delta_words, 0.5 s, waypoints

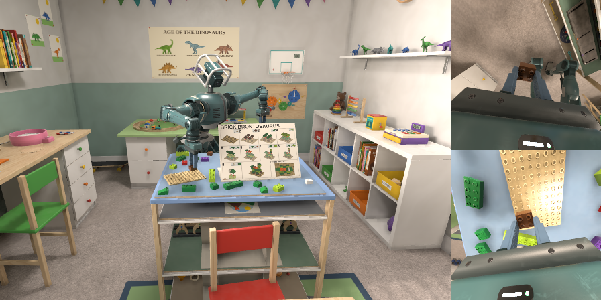R -161 494 1290, -2 100 -1, -50 0 86, 30. L 285 454 2051, -1 100 0, -71 -1 -71, 30. Base. Camera 584, 0 31 95, 100 0 0

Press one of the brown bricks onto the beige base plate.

R right 1 down 20 cw 2 close 30 L right 0 close 30 B500500500
